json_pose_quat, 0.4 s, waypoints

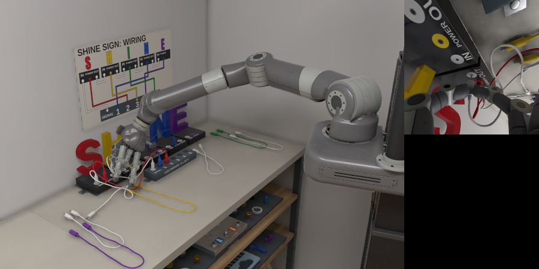R 849 16 63, 45 37 -81, -68 73 -5, 4, tips 0 -16 160, 30 125 156, 0 11 161, -30 121 160. Base. Camera 57 1248 804, 31 -86 -40, -94 -34 -1
{"arm": {"position": [0.849, 0.016, 0.063], "rotation": [0.293, -0.356, 0.883, 0.090], "gripper": 0.004, "thumb": [0.000, -0.016, 0.160], "index": [0.030, 0.125, 0.156], "middle": [0.000, 0.011, 0.161], "ring": [-0.030, 0.121, 0.160]}, "base": [0.000, 0.000, 0.000]}

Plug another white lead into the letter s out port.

{"arm": {"position": [0.849, 0.017, 0.054], "gripper": 0.000, "thumb": [0.000, 0.009, 0.140], "index": [0.030, 0.127, 0.156], "middle": [0.000, -0.027, 0.128], "ring": [-0.030, 0.127, 0.154]}}
